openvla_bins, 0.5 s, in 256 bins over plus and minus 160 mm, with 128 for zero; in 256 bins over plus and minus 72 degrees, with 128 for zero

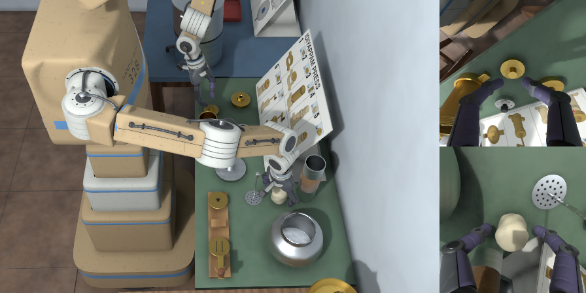R 180 145 1381, 7 51 86, -69 -59 41, 69, tips 0 -43 146, 0 42 146. L -38 -163 1557, 24 69 68, 48 -70 53, 28, tips 0 23 146, 0 -22 147. Base. Camera 1219, 3 -59 -80

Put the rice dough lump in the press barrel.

129 129 127 128 127 127 58 128 135 127 128 120 127 128 128 128 128 128 128 57 128 128 128 128 128 128 128 128 128
